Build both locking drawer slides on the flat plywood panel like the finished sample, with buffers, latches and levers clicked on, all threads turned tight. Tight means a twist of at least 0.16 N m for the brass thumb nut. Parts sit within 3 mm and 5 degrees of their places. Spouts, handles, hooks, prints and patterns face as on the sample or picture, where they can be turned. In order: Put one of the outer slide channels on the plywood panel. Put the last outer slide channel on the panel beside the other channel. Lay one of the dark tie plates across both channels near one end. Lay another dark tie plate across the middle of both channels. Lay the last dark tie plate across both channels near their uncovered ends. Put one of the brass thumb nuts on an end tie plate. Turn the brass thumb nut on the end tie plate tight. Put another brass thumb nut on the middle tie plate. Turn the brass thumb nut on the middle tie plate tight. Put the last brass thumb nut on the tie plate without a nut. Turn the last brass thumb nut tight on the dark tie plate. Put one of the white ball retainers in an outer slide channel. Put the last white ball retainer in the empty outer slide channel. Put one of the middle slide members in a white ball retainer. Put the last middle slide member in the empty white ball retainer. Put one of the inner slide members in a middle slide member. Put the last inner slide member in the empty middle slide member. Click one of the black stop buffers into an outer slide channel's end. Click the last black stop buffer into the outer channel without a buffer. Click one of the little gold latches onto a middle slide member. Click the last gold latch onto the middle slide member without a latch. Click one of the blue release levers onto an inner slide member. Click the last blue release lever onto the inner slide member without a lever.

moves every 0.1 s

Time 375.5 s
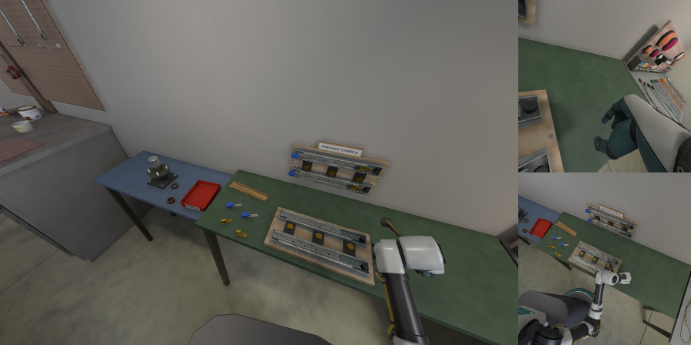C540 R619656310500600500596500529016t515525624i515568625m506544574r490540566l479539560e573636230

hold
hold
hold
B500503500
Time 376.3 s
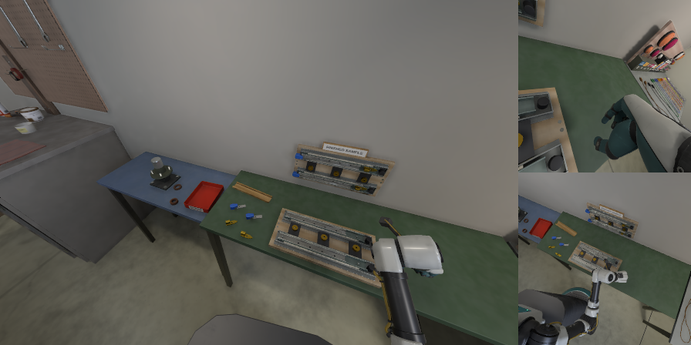C540 R618657310499600500596501529016t515525624i515568625m506544574r490540566l479539560e571637231

B505535500
B506541500
B507546500
B507551500
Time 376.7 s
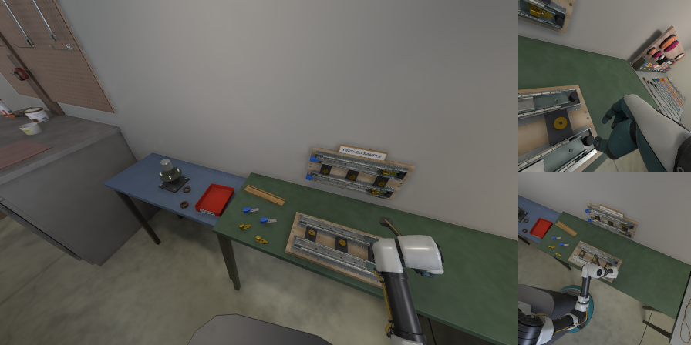C540 R618656310500600500596501529016t515525624i515568625m506544574r490540566l479539560e575637230

B507556500
B508560500
B509564500
B509566500
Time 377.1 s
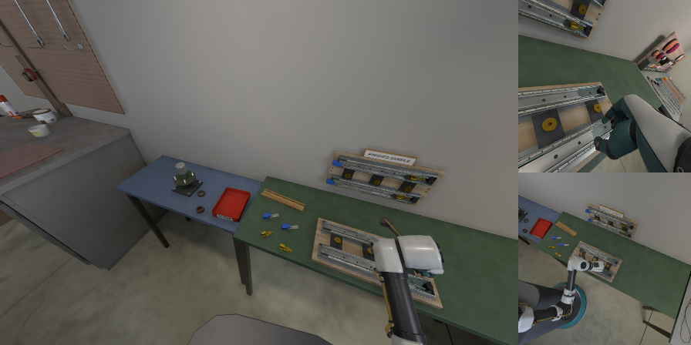C540 R618656310500600499596500529016t515525624i515568625m506544574r490540566l479539560e572637231

B509569500
B510572500
B510573500
B510572500
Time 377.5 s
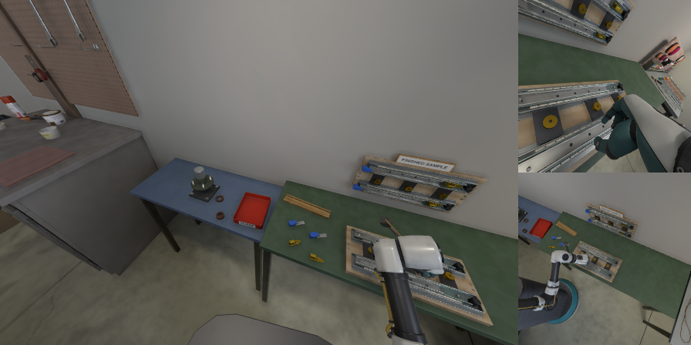C540 R619656310500600499596500529016t515525624i515568625m506544574r490540566l479539560e577637229

B510574500
B510572500
B510572500
B510571500
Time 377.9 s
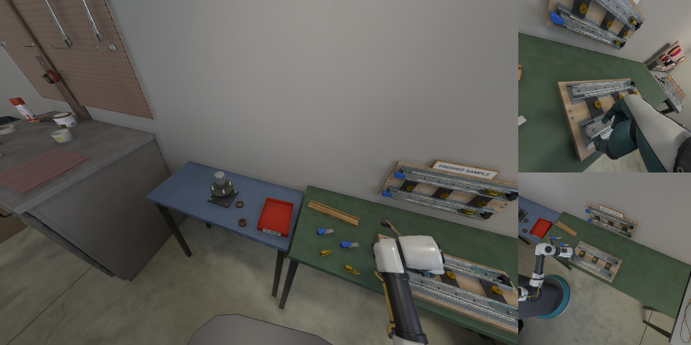C540 R619656309500600499596500529016t515525624i515568625m506544574r490540566l479539560e577636229

B509568500
B509566500
B508562500
B508557500
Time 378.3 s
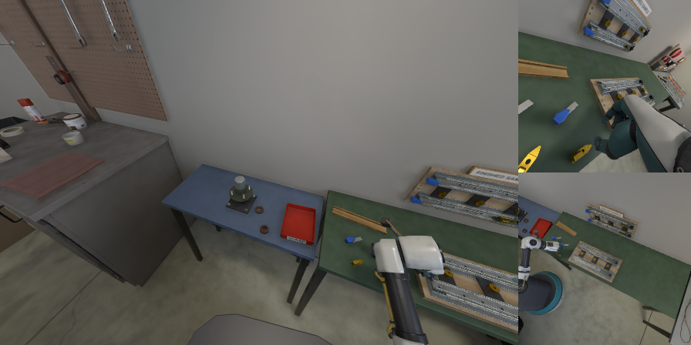C540 R619656309500600499596500529016t515525624i515568625m506544574r490540566l479539560e574636230

B507553500
B507549499
B506543499
B505538500
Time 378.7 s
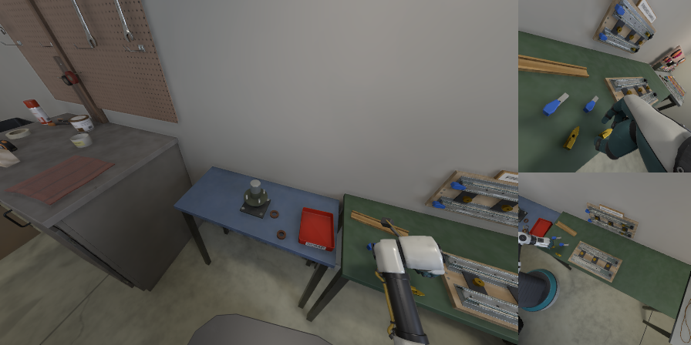C540 R620656309500600499596500529016t515525624i515568625m506544574r490540566l479539560e576636229

B504532501
B503525500
B503519500
B502513500
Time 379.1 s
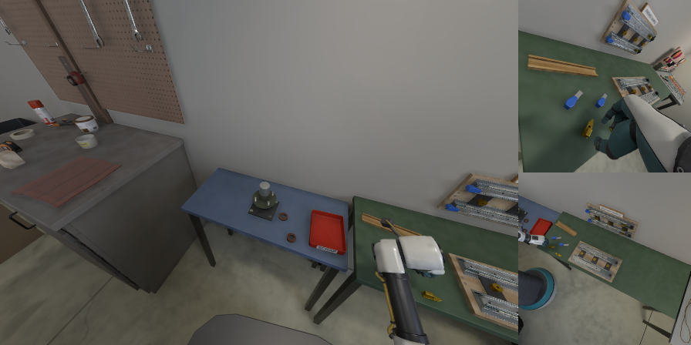C540 R620656309500600499596500529016t515525624i515568625m506544574r490540566l479539560e575636230

hold
hold
hold
hold
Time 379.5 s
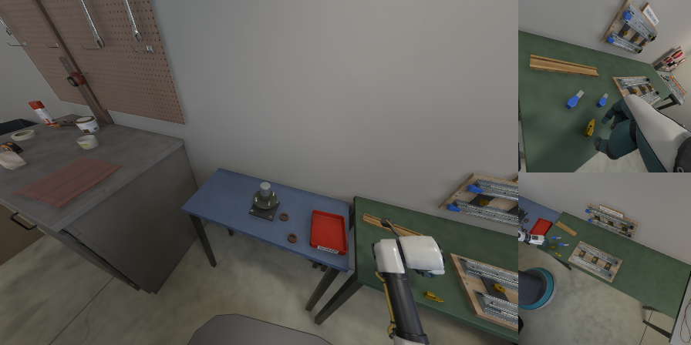C540 R619657309500600499596501529016t515525624i515568625m506544574r490540566l479539560e573636230

hold
hold
hold
hold
